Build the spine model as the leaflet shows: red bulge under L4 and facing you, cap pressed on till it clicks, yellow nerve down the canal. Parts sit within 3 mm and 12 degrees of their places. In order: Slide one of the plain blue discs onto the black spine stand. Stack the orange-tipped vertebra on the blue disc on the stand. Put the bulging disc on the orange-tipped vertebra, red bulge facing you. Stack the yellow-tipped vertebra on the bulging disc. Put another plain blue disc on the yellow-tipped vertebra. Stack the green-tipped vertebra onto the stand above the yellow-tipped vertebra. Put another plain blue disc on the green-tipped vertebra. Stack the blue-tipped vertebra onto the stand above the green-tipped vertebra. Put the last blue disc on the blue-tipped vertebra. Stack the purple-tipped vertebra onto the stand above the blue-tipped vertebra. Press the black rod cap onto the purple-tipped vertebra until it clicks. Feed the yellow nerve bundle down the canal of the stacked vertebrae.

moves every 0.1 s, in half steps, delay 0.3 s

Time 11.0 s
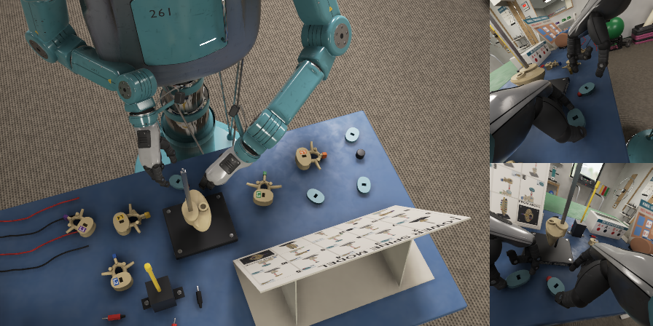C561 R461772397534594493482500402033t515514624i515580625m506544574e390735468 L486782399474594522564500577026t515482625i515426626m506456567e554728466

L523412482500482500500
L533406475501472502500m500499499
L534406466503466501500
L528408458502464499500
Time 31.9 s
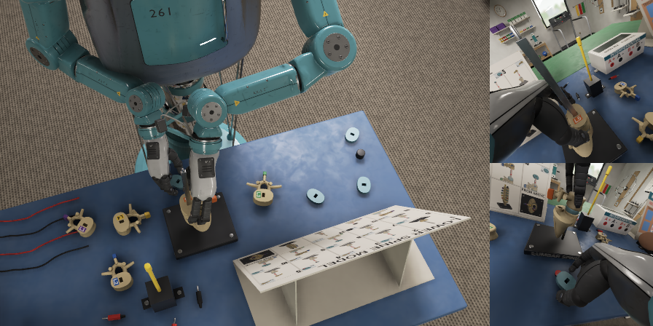C561 R465782396534594494482501402028t515517624i515577625m506544574e391736464 L477751368472596491472501596059t515491625i523416625m506417625e549702431

Rt500504500i500497500m500500499
Rt500508499i501493499m500500497
Rt501511497i502490497
Rm500500497 L500498500t500502500i501498500m500497500
Rt501512497i501488497m500500497 L505484502t500504500i501496500m500495500
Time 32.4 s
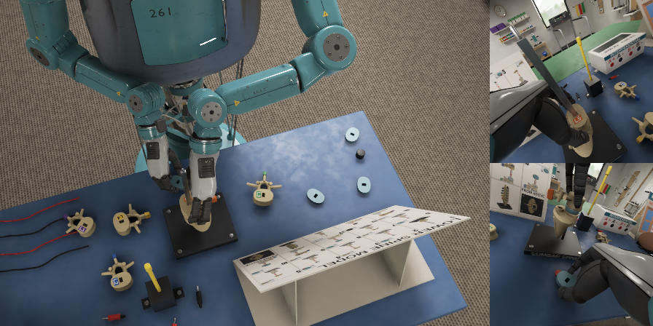C561 R465782396534594494482501402018t515524624i515570625m506543574e391736464 L477751368472596491472501596059t515491625i523416625m506417625e549702431

Rt500508499i500493499m500500497 L512466503i500496500
Rt500505500i500496500m500500497 L526452506501506497500
Rm500500497 L541450511501514493500t500497500i500503500m500503500e548460501
Ri500494499m500500497 L554470514502524488500t500495500i500504500m500505500
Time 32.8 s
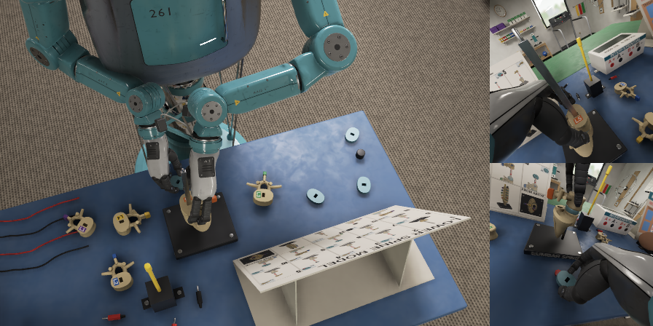C561 R465782396534594494482501402016t516525624i516569625m506544570e391736464 L478750368472596491472501596063t515492625i524414626m506414625e549702431

Rm500501498 L561496516503532486500i500505500
L563512517505536485500t500496500i500505500m500505500
Rt500506499i501493499 L561518516502536484500t500496500i500505500m500504500
Rt500507498i501492498m500500499 L561520516500536485500t499500500i500501500m501500500
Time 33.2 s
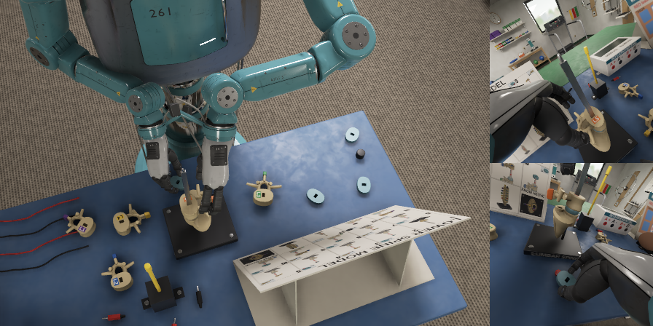C561 R465782396534594494482500402017t516525625i515570625m506544566e391736464 L486741370476597494482502598062t515492625i524415625m506415625e558695432

Rt500509498i501490498m500500498 L561522516500534485500t500495500i500502500m500502500
L562522517498534486500t500499500i500501500m500501500e542474528
Rt500505499i501494499 L560522518497536484500t500497500i500502500m500502500
Rt500507499i501493499 L560522518496536484500t500500499i500501500
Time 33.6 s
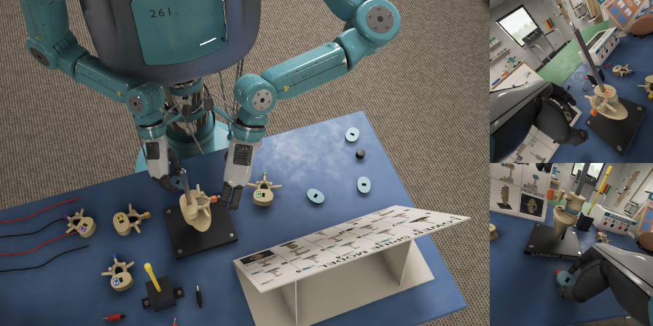C561 R465782396534594494482501402017t516525625i515570625m506545565e391736464 L500744374487599500509501600053t515488625i524420626m506419625e570691438

Rt500508498i501492498 L561522516496534484500t500500499
Rt500505499i501495499 L562522517494534485500t500501500
Rm500500501 L562520517494536485500
L562522519493536488500
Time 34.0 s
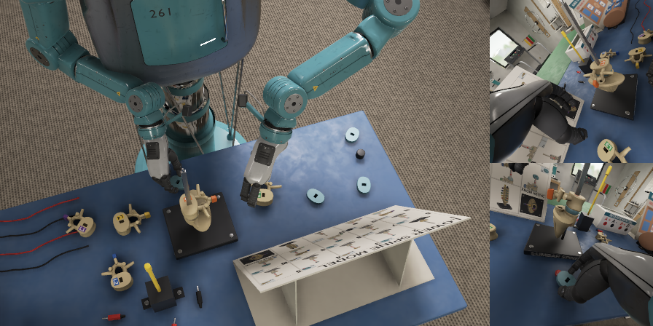C561 R465782396534594494482500402017t515525624i515570625m506545563e391736464 L513749378498600499535501594049t515485624i524421626m506421625e579686445

Ri501494499 L562522519493536488500e525472529
L561522520490534487500e522470526
Rt500506499i501493499 L560522518488536488500e518472523
L561524520489536489500
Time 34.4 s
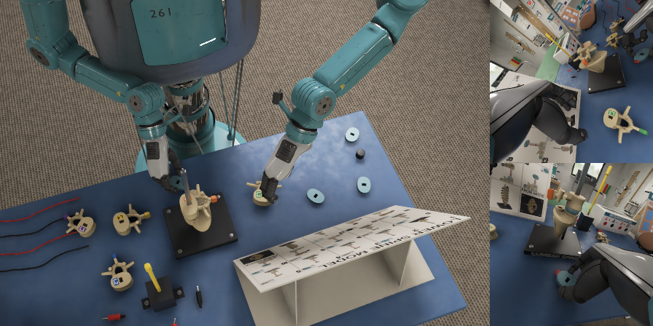C561 R465782396534594494482501402017t515525624i515570625m506545564e391736464 L527754381508599493558501581050t515486624i524421626m506421625e585681452

L562522519489536489500
Rt500507498i501492498m500500499 L559520516490532491500
L554518514490528491500e511510532
Rt500506499i500494499 L555520516488530492500
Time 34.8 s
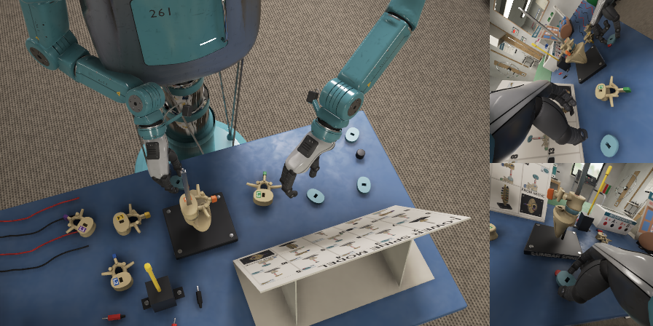C561 R465782396534594494482501402017t515525624i516570625m506545564e391736464 L540759385513598482578501563050t515486624i524421626m506421625e590675457

Rt500505499i500496499 L561522520486534493500
Rm500500501 L563524521486536493500
L563522521485538495500
L562522519483538496500
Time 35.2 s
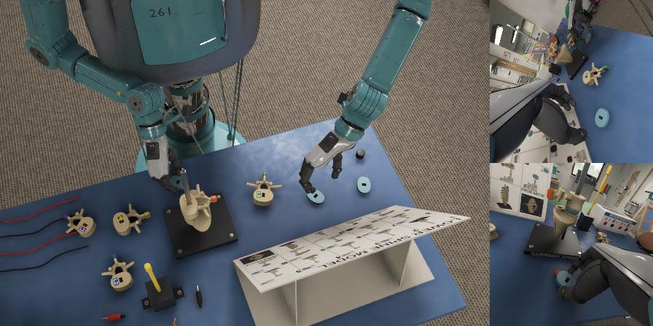C561 R465782396534594494482501402017t515525624i516569625m506545563e391735464 L552763388514595471590500544050t515486624i524421626m506421625e592677464

Rm500500501 L564524519483536496500
L564524519483536496500
L562522517484534498500
L551518513487528499500
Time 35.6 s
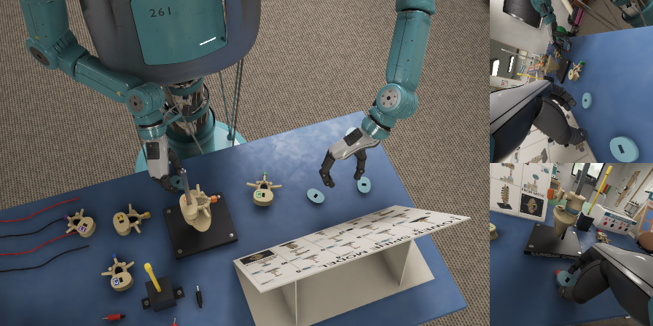C561 R465782396534594494482501402018t515525624i515570625m506545564e391735464 L566767392507590458598501518050t515486624i524421626m506421625e593686474

L536512509491520499500
L520508507495512498500
L508504503
hold
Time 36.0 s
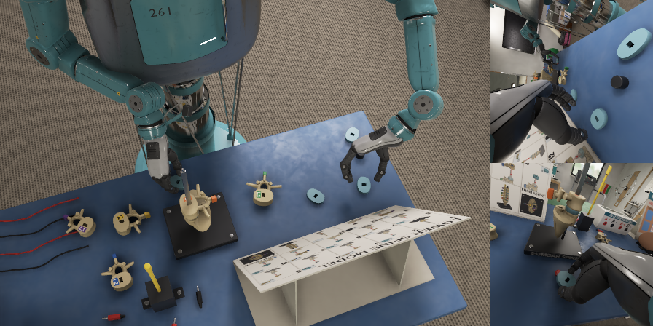C561 R465782396534594494482500402018t515525624i515570625m506545565e391735464 L577771395498586448600501497050t515486624i524421626m506421625e590692474

hold
hold
Li500498500
Lt500506501i498492501m499509497
Lt500512501i495486501m499526481
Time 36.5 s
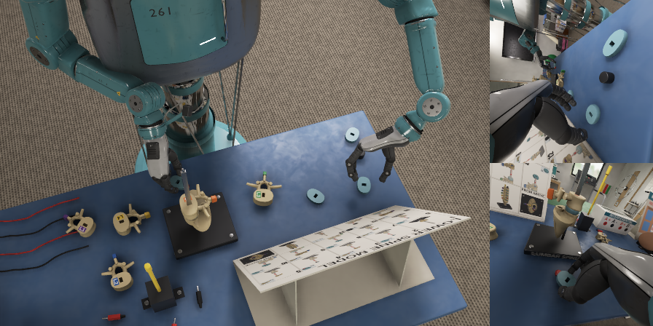C561 R465782396534594494482501402018t515525624i515570625m506545565e391735464 L581773396494584446599500489050t515486624i524421626m506421625e590693473

Lt500520500i495479499m499532462
Lt501516499i495482497m500523458
Lt500513497i498489497m501508471
Lt500507498i497496498m501501488
Lm501501495
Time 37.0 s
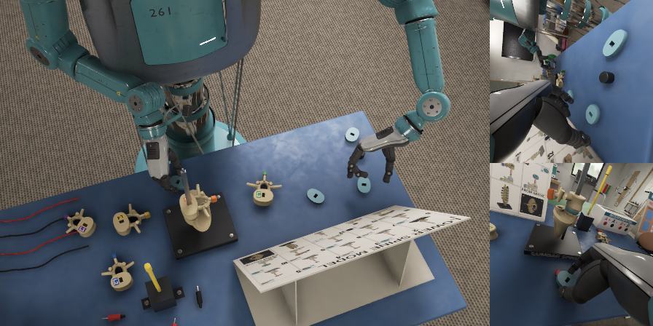C561 R465782396534594494482501402018t515525624i515570625m506545565e391735464 L581773396494584446599500489055t515495625i520409627m506441612e590693473

Lm500501498
hold
hold
hold
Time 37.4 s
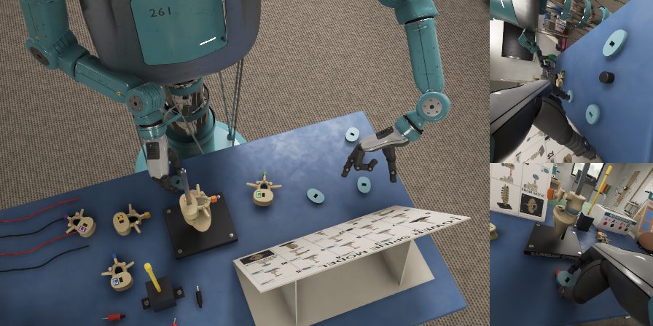C561 R465782396534594494482501402018t515525624i515570625m506545565e391735464 L581773396494584446599500489071t515512623i516395623m506456576e590693473

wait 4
R500484500 Lt500490501i500513502
R502464499500498500500 Lt500484501i500518502
R510440498499488498500 Lt500485501i500517501
R519422494498478496500 Lt500488500i500513500
R527418493500470494500 Lt500488500i500506500
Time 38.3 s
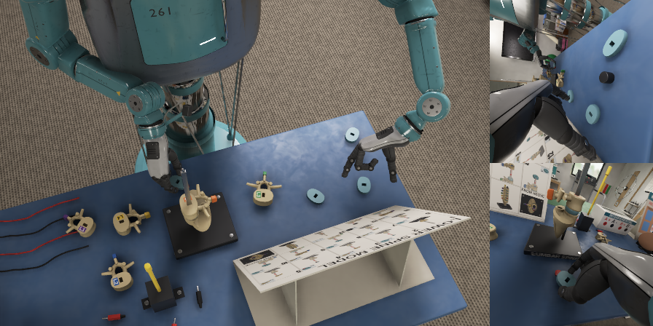C561 R465782396534594494482501402018t515525624i515570625m506545565e391735464 L581773396494584446599500489071t515512623i515395623m506457574e590693473

R532422493501464493500e489504437 Lt500494500i500505500
R533428490501462493500t501506499i501494499e491502428 Lt500495500
R533432490501462491500t501507499i501493499e497498425 Lt500499500
R533432490502462490500t501508499i501491499m500500499 Lt500494500i500506500m500500498
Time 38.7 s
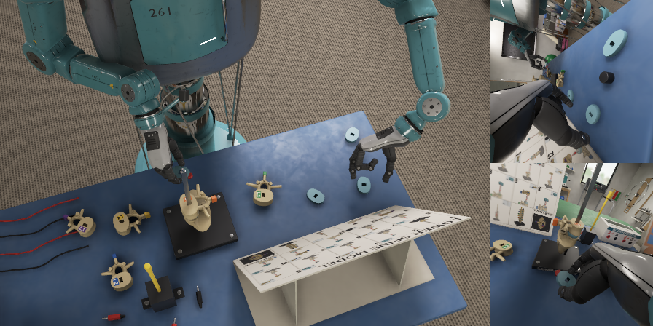C561 R469766396537593499496500400018t515525624i515570625m506545565e390736458 L581773396494584446599500489039t515491624i515418625m506457574e590693473

R533434490503462492500t501507499i501493499 Lt500501500i500501500m501500500
R535434490503464492500t501508498i501492498m500500498 Lt500495500i500505500m500500499
R532434489503464492500t501510498i501491498 Lt500501500i500498500m500500501
R533434490503462492500t501508498i501492498
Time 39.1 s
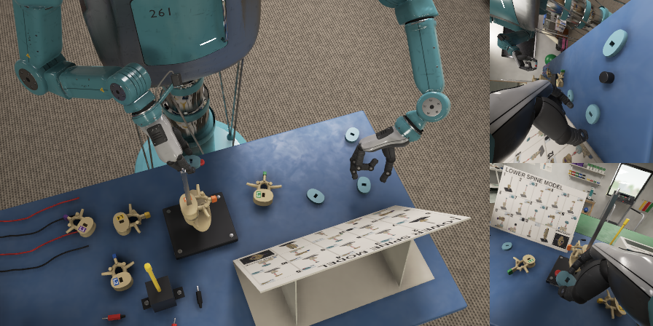C561 R476751394541591510524500403017t515525624i515570625m506545565e389736443 L581773396494584446599500489032t515486624i515421625m506457574e590693473

R535436490505462491500t500507499i500493499 Lt500501500
R535434490506462493500t500505499i500495499m500500501
R535434490506462493500
R532438489506462493500t501505499m500500502
